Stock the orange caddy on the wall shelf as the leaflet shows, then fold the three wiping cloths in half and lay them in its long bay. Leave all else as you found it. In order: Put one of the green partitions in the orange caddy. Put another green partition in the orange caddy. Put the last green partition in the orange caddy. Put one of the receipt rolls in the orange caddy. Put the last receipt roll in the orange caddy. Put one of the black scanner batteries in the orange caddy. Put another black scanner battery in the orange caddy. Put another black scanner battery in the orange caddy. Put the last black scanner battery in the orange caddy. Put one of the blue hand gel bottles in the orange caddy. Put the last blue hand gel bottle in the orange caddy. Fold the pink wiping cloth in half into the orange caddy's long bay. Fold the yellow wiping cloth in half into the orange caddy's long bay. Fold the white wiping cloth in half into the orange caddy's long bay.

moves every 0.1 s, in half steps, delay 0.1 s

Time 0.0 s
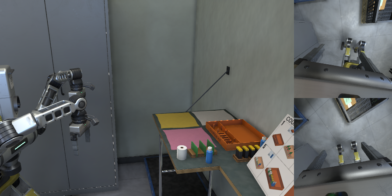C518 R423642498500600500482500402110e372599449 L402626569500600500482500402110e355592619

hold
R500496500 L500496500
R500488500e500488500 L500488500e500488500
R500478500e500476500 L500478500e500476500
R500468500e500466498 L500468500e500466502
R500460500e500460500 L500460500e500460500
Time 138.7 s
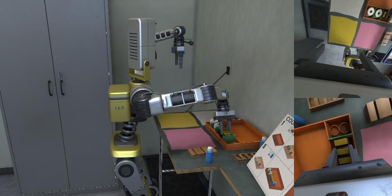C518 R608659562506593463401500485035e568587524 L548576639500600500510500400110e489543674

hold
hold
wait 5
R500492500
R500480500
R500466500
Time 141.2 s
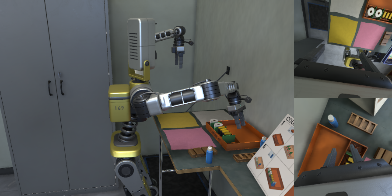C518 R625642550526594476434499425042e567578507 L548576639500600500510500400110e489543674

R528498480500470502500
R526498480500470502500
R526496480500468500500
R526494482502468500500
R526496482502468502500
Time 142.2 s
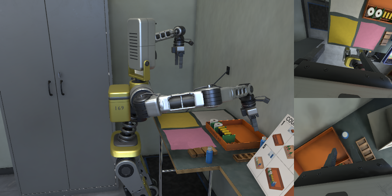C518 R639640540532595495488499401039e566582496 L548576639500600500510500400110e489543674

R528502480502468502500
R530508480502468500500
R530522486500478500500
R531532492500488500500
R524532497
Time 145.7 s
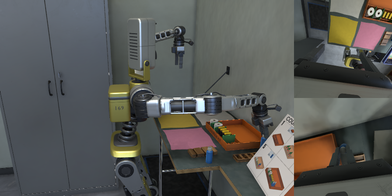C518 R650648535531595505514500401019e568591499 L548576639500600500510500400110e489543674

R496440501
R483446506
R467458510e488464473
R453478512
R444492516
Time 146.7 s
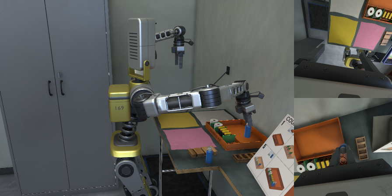C518 R628635541531595505514500401019e562579486 L548576639500600500510500400110e489543674

R442504518
R454520516
R468536514
R483546508e502510500
R495542505e502510500
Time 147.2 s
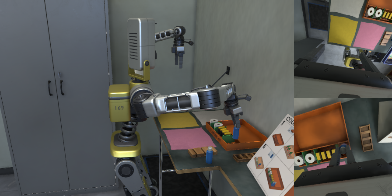C518 R616640545531595505514500401019e560578482 L548576639500600500510500400110e489543674

R499532504e504512503
R498524502500498500500e504510501
R500512502
R500504500
hold
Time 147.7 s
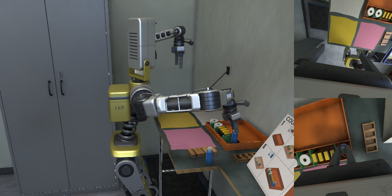C518 R615647546531595505514500401019e561581482 L548576639500600500510500400110e489542674

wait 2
R502500500
hold
R502502502
hold
R500504500
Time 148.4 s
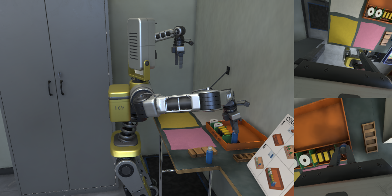C518 R616647546531595505514500401019e561581482 L548576639500600500510500400110e489543674

R500508500
R500510500
R500508500
R500506500
R500506500
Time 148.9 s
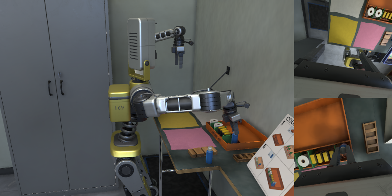C518 R616649546531595505514500401019e562582483 L548576639500600500510500400110e489543674

R500508500
R500508500
R500508500
R500508500
R500508500
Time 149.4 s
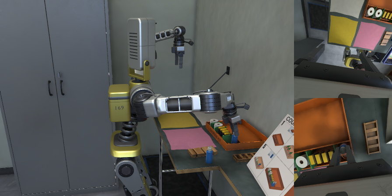C518 R616651546531595505514500401019e562583483 L548576639500600500510500400110e489543674

R500506500
R500506500
hold
hold
R500500500
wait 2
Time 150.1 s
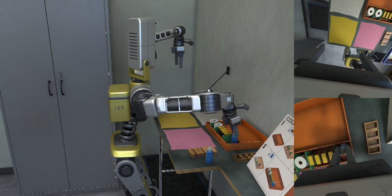C518 R616652546531595505514500401019e562583483 L548576639500600500510500400110e489543674

hold
R500500500500500500513
hold
hold
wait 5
R500492500
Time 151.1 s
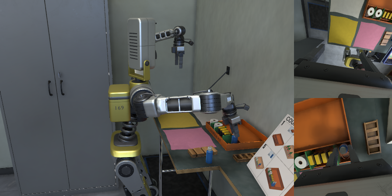C518 R616652546531595505514500401032e562583483 L548576639500600500510500400110e489543674

R498482498
R494466499
R489456495
R473458479501500504500
R455470464499500508503
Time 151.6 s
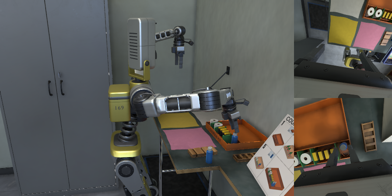C518 R614644545531595505515500401032e561580481 L548576639500600500510500400110e489543674

R443482453499500508500
R439492450499500508504
R439498448497502510500
R439498448497502510500
R439498448497500510500e457502451
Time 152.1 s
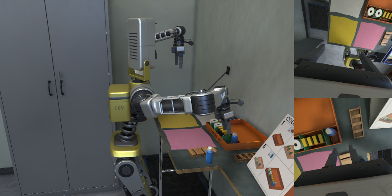C518 R598640532523597504514500401036e552579468 L548576639500600500510500400110e489543674

R437498448499500510500e453504452
R437496448499500510500e449506452
R439498448497500510504
R439500448497500510500
R443504451497500508500
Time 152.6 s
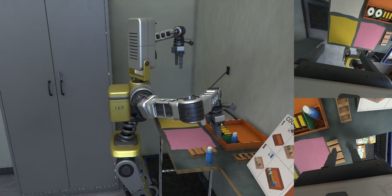C518 R581640517515599502514500401040e539581455 L548576639500600500510500400110e489543674

R457520463499500506500
R474534475
R488536487
R495528495
R497516496
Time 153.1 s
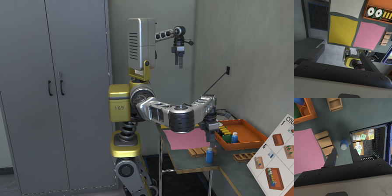C518 R573646510511599502514500401040e529586447 L548576639500600500510500400110e489543674

hold
hold
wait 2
R502510502500500500497
R502522502500500500494
R500526500
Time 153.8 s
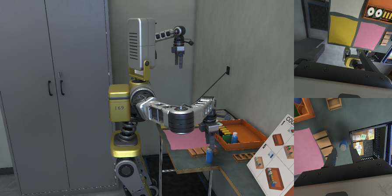C518 R573648509511599502514500401039e529587447 L548576639500600500510500400110e489543674

R500524500
R500514500
hold
hold
R500500500500500500495
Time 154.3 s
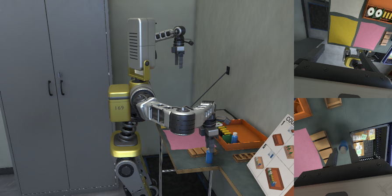C518 R573653510511599502514500401034e530589447 L548576639500600500510500400110e489543674

hold
R500500500500500500495
hold
R500500500500500500495
hold
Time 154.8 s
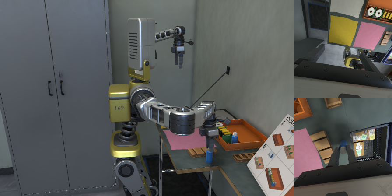C518 R573653510511599502514500401020e530589447 L548576639500600500510500400110e489543674

R500500500500500500495
hold
R500500500500500500495
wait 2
R502490500
R502480500
R500468502e498482502
R500458502
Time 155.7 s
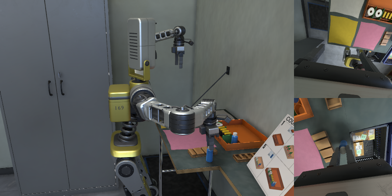C518 R573650509511599502514500401019e530588447 L548576639500600500510500400110e489543674

R502444502
R505440505
R517450518
R531464532
R542480543
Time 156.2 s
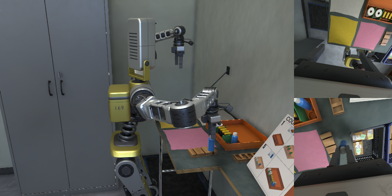C518 R576636512511599502514500401019e531583449 L548576639500600500510500400110e489543674

R547494546
R549500548
R549500548
R547500548
R547500546e541484549
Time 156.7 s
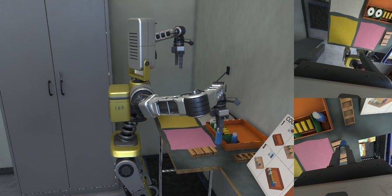C518 R588635525510599501514500401019e545577461 L548576639500600500510500400110e489543674

R547500546
R549500548
R549500548
R547502546
R538516541
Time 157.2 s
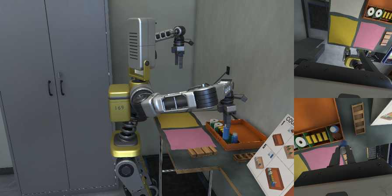C518 R601635538510599501514500401019e556575475 L548576639500600500510500400110e489542674

R529534532
R517544518
R505544507
R498534502
R498524502
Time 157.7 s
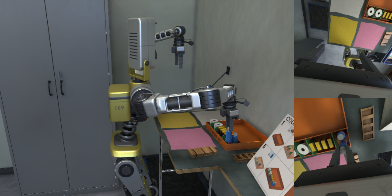C518 R606644544511599502514500401019e561579483 L548576639500600500510500400110e489542674

R500512500
R500504500
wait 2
R500500500
hold
R500502500
hold
R500504500
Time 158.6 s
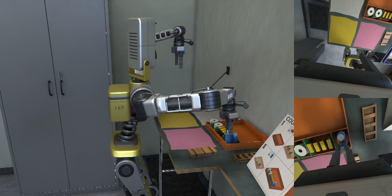C518 R606647544511599502514500401019e562581483 L548576639500600500510500400110e489542674

R500506500
R500508500
R500508500
R500508500
R500508500
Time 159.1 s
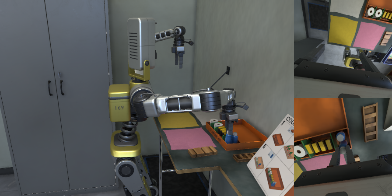C518 R606649544511599502514500401019e562582483 L548576639500600500510500400110e489542674

R500508500
R500508500
R500508500
R500508500
R500506500
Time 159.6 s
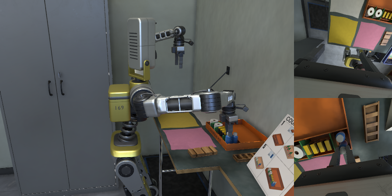C518 R606651544511599502514500401019e562583484 L548576639500600500510500400110e489542674

R500506500
R500506500
hold
hold
R500500500
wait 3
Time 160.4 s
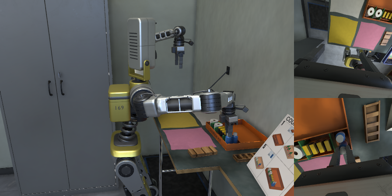C518 R606652544511599502514500401019e562583484 L548576639500600500510500400110e489542674

R500500500500500500513
hold
hold
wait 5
R498490500
R496478501
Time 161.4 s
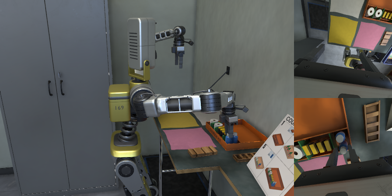C518 R606652544511599502514500401032e562583484 L548576639500600500510500400110e489542674

R492464499500504500500
R484458500500512502503
R476466501503522504500
R470482500503530504500
R468492502503532504500
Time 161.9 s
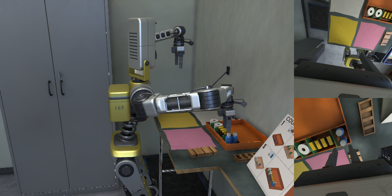C518 R602643544510600501502501400035e561579482 L548576639500600500510500400110e489542674

R468498502503534506503
R468500502503534506500
R468500502503534504500
R468500502503534504500
R468500502503534506504e493488495
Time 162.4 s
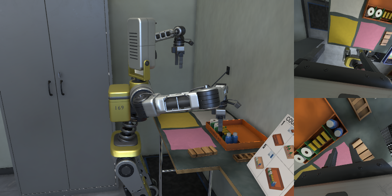C518 R593642545506600501471503404038e559578480 L548576639500600500510500400110e489542674

R468500502503532506500
R468500502503532506500
R468500502503534506500
R470500502503534504503
R470500502503534504500
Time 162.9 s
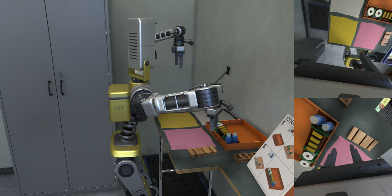C518 R585642545502600502442503418045e557576478 L548576639500600500510500400110e489543674

R468500502503534504500
R468502504503534506500
R468502504503534506503
R468506502503532504500
R466510503503532504500e493492493
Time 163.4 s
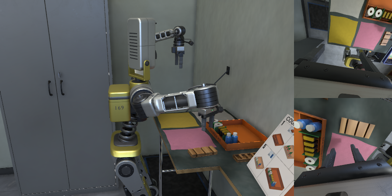C518 R576643546499600504419502441048e556575476 L548576639500600500510500400110e489543674

R466514503503534504500
R466522503503534504500
R464536503503534504500
R462550503503534504503
R464554503502528502500
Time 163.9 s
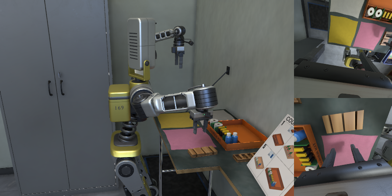C518 R567650547498600507405500469048e555575474 L548576639500600500510500400110e489543674

R470552504502524500500
R476542503502518500500
R484530502502512500500
R492516501500506500500
hold
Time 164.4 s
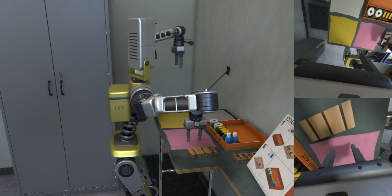C518 R560661548499600509401500486051e557580475 L548576639500600500510500400110e489543674

hold
hold
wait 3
L501500504500496500500
L499502510498492498500
L498504518497488496500
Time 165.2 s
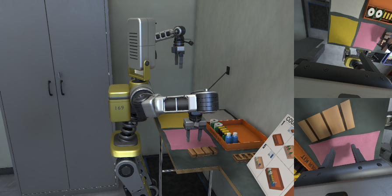C518 R560661547499600508401500486051e557580476 L548576639500600500512500401110e489543674

L499506524496482497500
L498508531495476495500e478512513
L499510536493472495500e470514516
L497512541491470493500e470520520
L496518545489466493500e469528524
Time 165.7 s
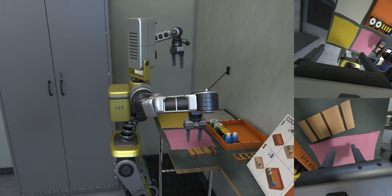C518 R560661547499600508401500486051e557580475 L548578647505600495532494405110e484546678

L496524547487462496500e467534525
L496528547485458496500e469540526
L496534545483456496500e469546528
L498540543481456496500e472552530
L501548538480458499500e476558529
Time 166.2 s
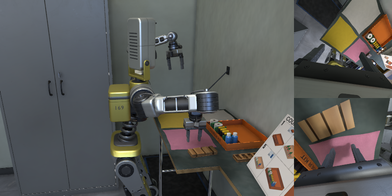C518 R560661548499600508401500486051e557580475 L547586660513598484564480426110e475556685

L504554530476458501500e482562529
L509560519474458503500
L513564508474460505500
L518568496474464505500e505576526
L524568483473468508500e515578524
